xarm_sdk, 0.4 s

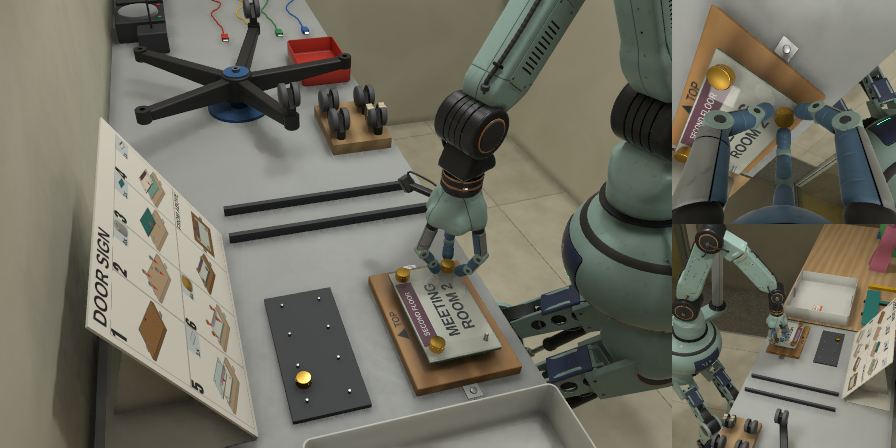R 279 232 62, -1 -1 -100, -84 -54 1, 27, tips 0 -22 146, 18 11 146, -19 11 146. Base. Camera 330 965 724, 14 -76 -64, -98 -18 1
arm.set_servo_cartesian([278.8, 231.7, 61.5, 179.6, -0.1, -57.2])
arm.set_gripper_position(163)
arm.move_thumb(0.0, -21.6, 146.3)
arm.move_index(18.4, 11.1, 146.0)
arm.move_middle(-19.1, 10.6, 146.2)
base.move(0.0, 0.0, 0.0)

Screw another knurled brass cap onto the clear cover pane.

arm.set_servo_cartesian([278.9, 231.6, 61.7, 179.6, -0.1, -56.0])
arm.set_gripper_position(119)
arm.move_thumb(0.0, -17.6, 146.3)
arm.move_index(15.4, 9.1, 146.0)
arm.move_middle(-15.1, 8.6, 146.2)
base.move(-0.2, 0.1, 0.0)
